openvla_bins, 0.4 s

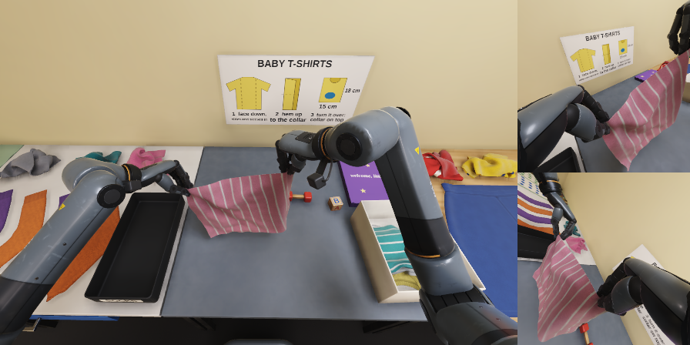R 68 -9 539, -6 53 84, -65 -66 37, 0, tips 13 40 123, 24 48 124, 6 52 126, -13 48 121. L -192 47 601, 49 61 62, -27 78 -56, 0, tips 14 -41 123, 24 -49 124, 6 -49 125, -13 -48 121. Base. Head 0 49. Camera 748, 0 -66 -75

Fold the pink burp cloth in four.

133 149 136 119 145 164 1 128 128 128 128 128 128 128 128 128 128 128 128 117 127 109 139 106 136 0 128 128 128 128 128 128 128 128 128 128 128 128 128 128 128 128 128
